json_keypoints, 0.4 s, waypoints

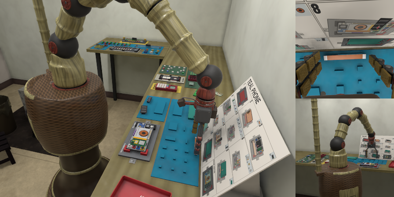R 399 -567 32, 0 0 -100, -67 -74 0, 107. Camera -65 -991 577, 42 75 -51, 88 -48 2
{"arm": {"points": [399.0, -566.1, 152.1, 441.7, -519.4, 31.9, 356.1, -613.7, 32.3]}}

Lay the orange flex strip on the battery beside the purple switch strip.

{"arm": {"points": [398.4, -567.7, 136.5, 441.9, -520.3, 16.8, 356.3, -614.6, 16.1]}}
